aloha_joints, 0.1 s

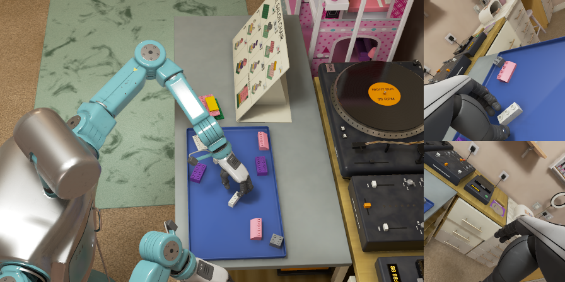R joints 119 37 -73 112 -106 99 -109, 532 -131 250, 0 0 -100, 100 0 0, 96, tips 15 -12 123, 21 106 124, 4 106 125. L joints -45 111 47 118 71 -41 36, 529 296 49, -1 0 -100, -93 36 1, 28, tips 15 -25 125, 21 -68 125, 4 -68 125. Torso joints 180. Base. Camera 614 -685 1500, -10 62 -78, 98 18 2
[-0.782, 1.938, 0.819, 2.064, 1.245, -0.707, 0.633, 0.30, 0.015, -0.025, 0.125, 0.021, -0.068, 0.125, 0.004, -0.068, 0.125, 2.069, 0.640, -1.281, 1.953, -1.852, 1.726, -1.898, 1.00, 0.015, -0.012, 0.123, 0.021, 0.106, 0.124, 0.004, 0.106, 0.125, 0.180, 0.000, 0.000, 0.000]

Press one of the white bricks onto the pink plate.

[-0.803, 1.983, 0.831, 2.056, 1.242, -0.688, 0.643, 0.30, 0.015, -0.025, 0.125, 0.021, -0.068, 0.125, 0.004, -0.068, 0.125, 2.071, 0.641, -1.280, 1.954, -1.850, 1.727, -1.897, 1.00, 0.015, -0.012, 0.123, 0.021, 0.106, 0.124, 0.004, 0.106, 0.125, 0.180, 0.000, 0.000, 0.000]
